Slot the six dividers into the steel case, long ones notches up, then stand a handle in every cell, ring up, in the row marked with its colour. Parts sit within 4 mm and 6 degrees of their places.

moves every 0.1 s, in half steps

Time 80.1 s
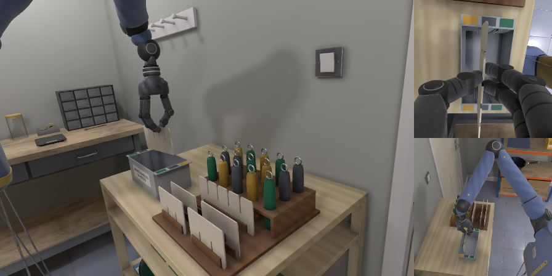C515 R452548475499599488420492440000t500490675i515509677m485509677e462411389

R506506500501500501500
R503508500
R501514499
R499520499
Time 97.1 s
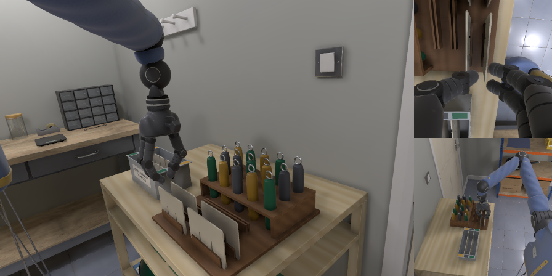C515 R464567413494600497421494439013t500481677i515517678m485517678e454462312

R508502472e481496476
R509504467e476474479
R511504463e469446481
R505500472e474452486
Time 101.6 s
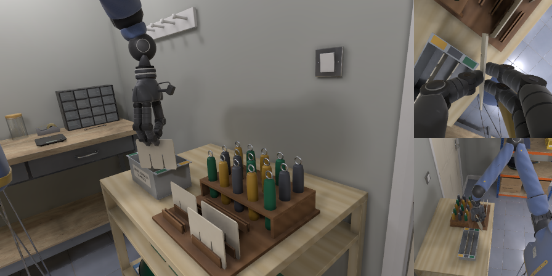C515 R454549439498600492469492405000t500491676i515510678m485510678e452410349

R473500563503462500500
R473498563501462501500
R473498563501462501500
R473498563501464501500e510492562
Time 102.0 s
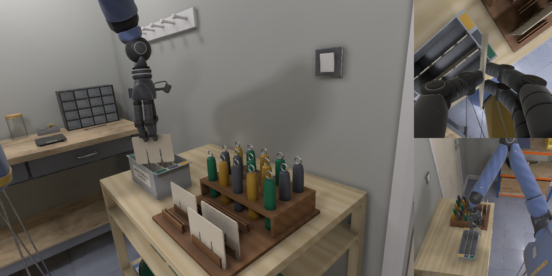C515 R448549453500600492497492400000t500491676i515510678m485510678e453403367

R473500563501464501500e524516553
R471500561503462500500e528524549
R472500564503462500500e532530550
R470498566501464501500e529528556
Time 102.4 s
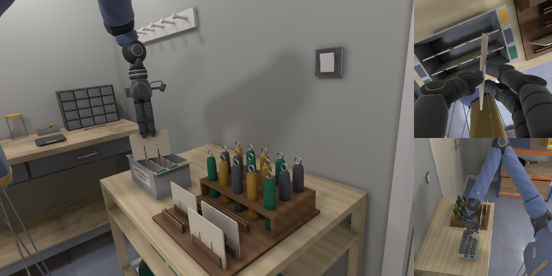C515 R443549467502600492525492404000t500491676i515510678m485510678e458406380

R470498568500464500500e529532559
R469498570500464500500e524528562
R467500569500464500500e525534563
R467498569501466501500e518526562
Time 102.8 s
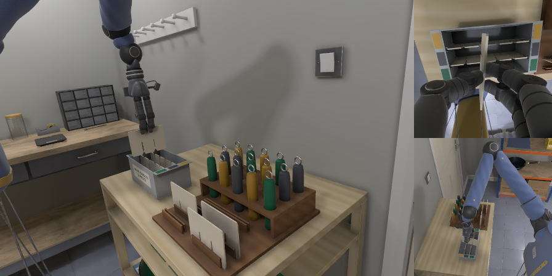C515 R437549482504600493550491414000t500491676i515510678m485510678e462411396

R474500558501472501500e507512554
R480498544503482500500e499502541
R486496523501490499500e502502518
Re504506501
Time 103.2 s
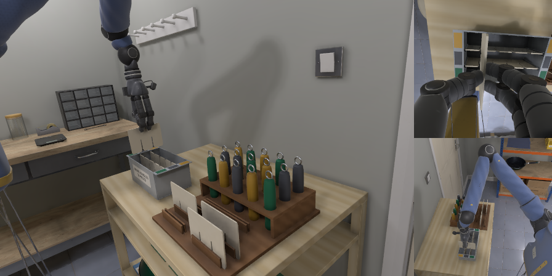C515 R434549490505600493561492421000t500491676i515510678m485510678e462411406

hold
hold
R501508501501500501500
R501520501500500503500
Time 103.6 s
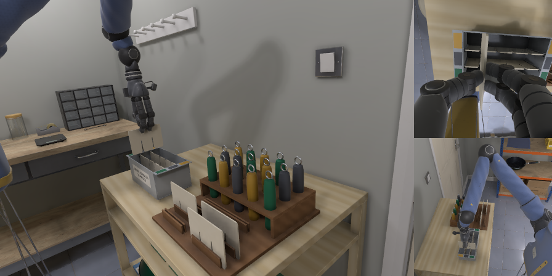C515 R435551490504600494561493421000t500491676i515510678m485510678e463412406

R501526501
R499526501
R497530500
R496536499
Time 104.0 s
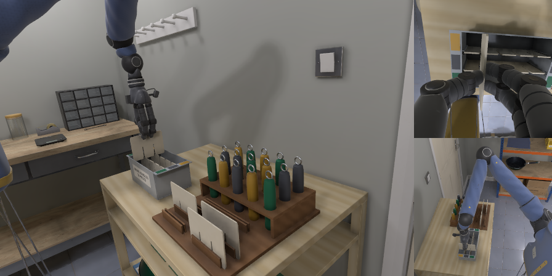C515 R435558490504600493561493421000t500491676i515510678m485510678e465415409

R497544500
R497550500
R497552500e520540519
R497550500e520542517
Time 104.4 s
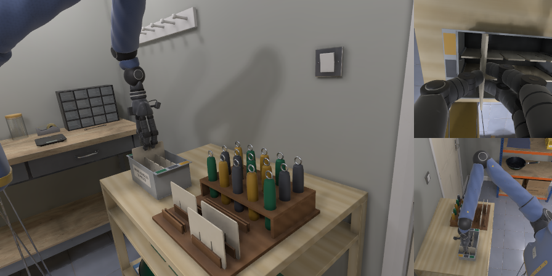C515 R435569490503600493561493421000t500491676i515510678m485510678e468421414

R499540501
R499528501t500516492i500487494m500486494
R499512501t500506497i500495498m500495498
Rt500499500i500501500m500501500
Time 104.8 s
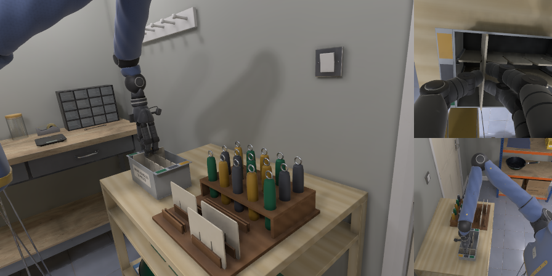C515 R435574490504600494561493421000t500490676i515510677m485510678e469425416

Rt500498500i500502500m500502500
Rt500497500i500504501m500504500
Rt500497500i500505501m500504500
Rt500493500i500508501m500505500
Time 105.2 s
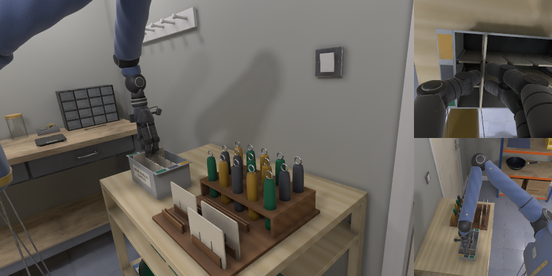C515 R435575490504600494561493421004t500486677i515512677m485514678e470426416

Ri500510502
Rt500496500i500511502
Ri500510502
Ri500509502
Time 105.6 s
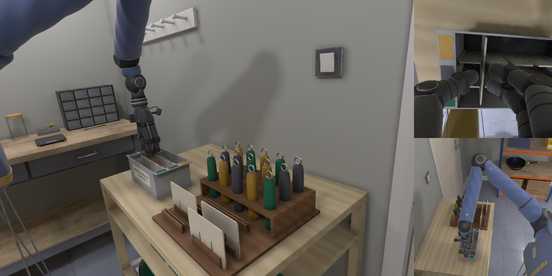C515 R435575491504600494561493421014t500481677i515518677m485517678e470426416

Ri500507502
Ri500506503
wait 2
Ri500504502
R496490499i500503502
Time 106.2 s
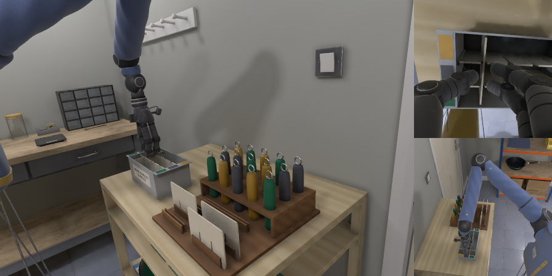C515 R435574491504600494561493421015t500481677i515521678m485517678e469425417

R496470499
R500448492500502500500i500497500
R505436480500506500500i500494499e493476446
R515444459500514500500e500488425
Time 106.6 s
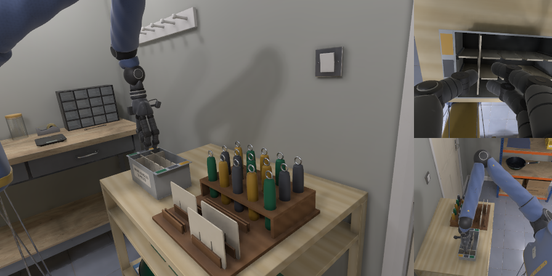C515 R436565488504600494559493420015t500481677i515521679m485517678e468420410

R530464432500522500500i500496499e507502401
R542484413500530500500e511518385
R545498407499534501500e512530384
R543504406497534500500e509536387
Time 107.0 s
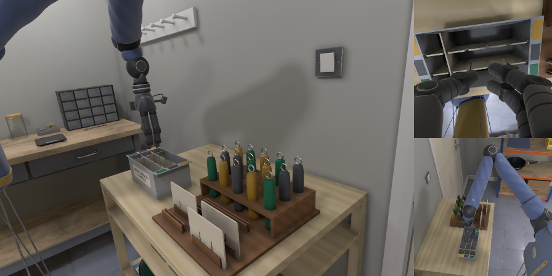C515 R444561471502600494541494409014t500481677i515518679m485517678e469423385

R542504407499536499500e502540385
R541504409497538497500e499546385
R539502410499538499500
R538504414499536499500
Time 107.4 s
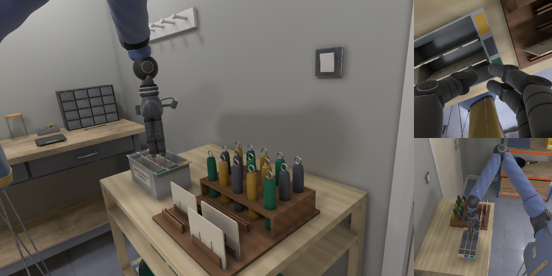C515 R454563451500600494515494401014t500481677i515517679m485517678e468433359

R538504414497536497500
R539504416496538499500e487568398
R539504416497538500500e481576399
R534504424499532499500e479574413
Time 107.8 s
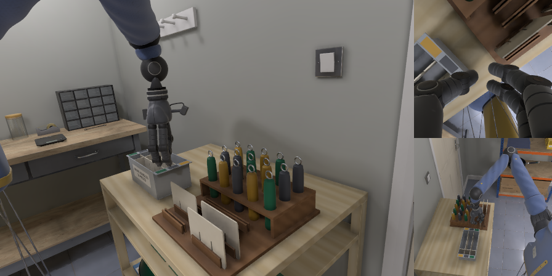C515 R462564433498600494487494401014t500481677i515517679m485517678e464447335

R524500443497524497500e483560434
R519500457497520497500e486544456
R519500460497518497500e482526461
R518498461497518497500e480510464
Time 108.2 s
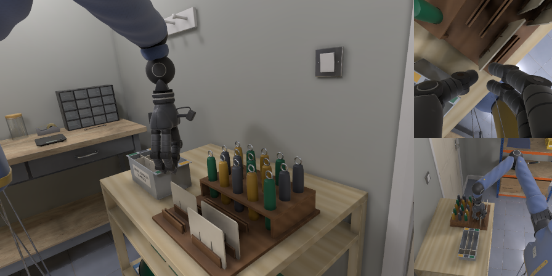C515 R468565422497600494471494405014t500481677i515517679m485517678e460457323

R515498462499516499500e478504468
R515500464497514500500e481502468
R515500464499514499500e480504469
R515500464499516499500e480506469
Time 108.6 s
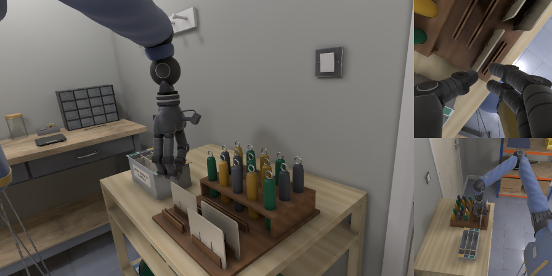C515 R471566413497600494460493409014t500481677i515517679m485517678e455458315

R515498464499516499500e480504472
R515498464499514499500e478496474
R513498466499514499500e477480478
R513498466500514500500e473460482
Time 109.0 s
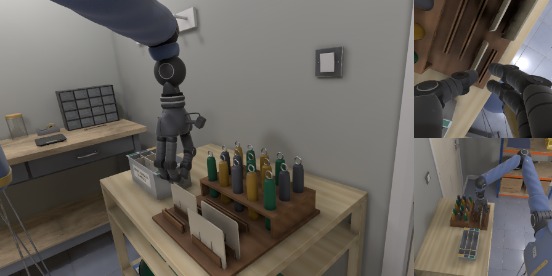C515 R475566406496600494450493414014t500481677i515517679m485517678e450456310

R515500464500514500500e472446489
R518500456499518499500e466430492
R526500439499524499500e456414491
R535500423501528499500e452428487
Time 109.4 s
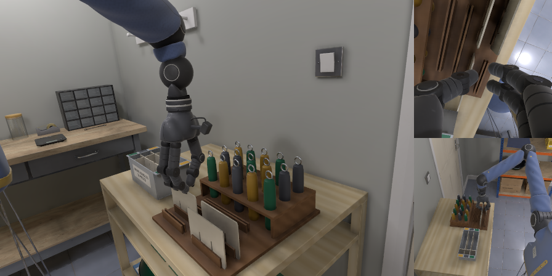C515 R480567396495600494438492422014t500481677i515517679m485517678e443440308

R539500413501530499500
R539502410501530499500
R533500429501524499500
R522500451499516499500
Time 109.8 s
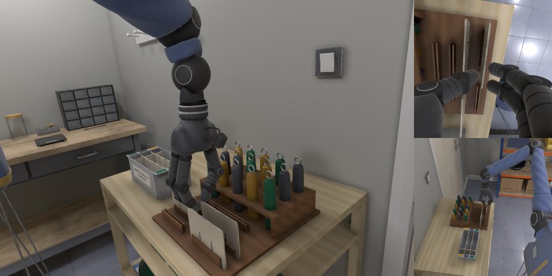C515 R488568378494600497423493437014t500481677i515517679m485517678e433432304

R508498477
R500498494499502499500
R497496500
hold
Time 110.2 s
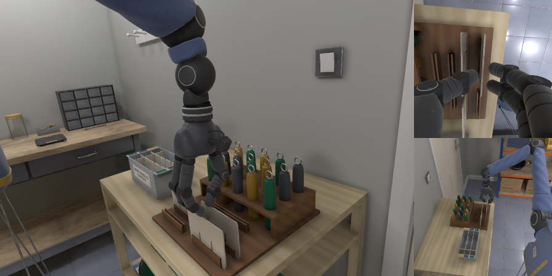C515 R490569375494600496421493440014t500481677i515517679m485517678e432431303

hold
hold
hold
R497496503
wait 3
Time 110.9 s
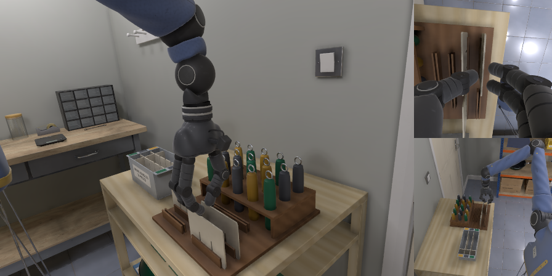C515 R490568375495600496421493440014t500481677i515517679m485517678e433431303

R494510500
R493524499
R494532497
R497530500
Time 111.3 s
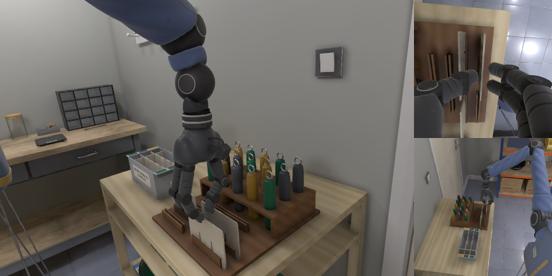C515 R489573375494600496421493440014t500481677i515517679m485517678e434434303

R497526500
R497520500
R496508501
hold
